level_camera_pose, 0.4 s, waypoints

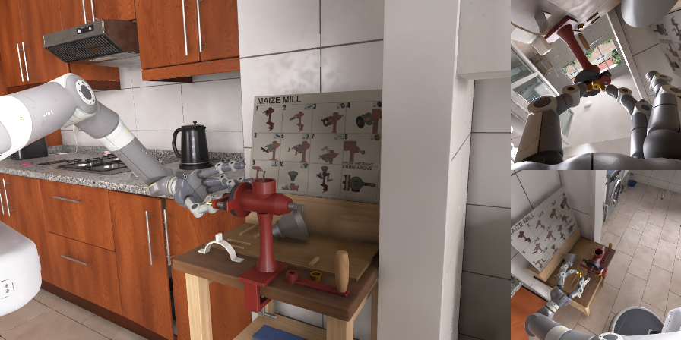R -94 236 927, 76 3 -65, 56 -55 62, 32, tips 0 -28 175, 30 94 176, 0 27 178, -30 95 176. Base. Camera 389, -1 18 98, 100 4 0
R476559482576503435556445562032t500500500i500500500m500500500r500500500 B500500500

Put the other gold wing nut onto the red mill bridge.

R480556482572485432539428558018t500519493m500469488r500501500
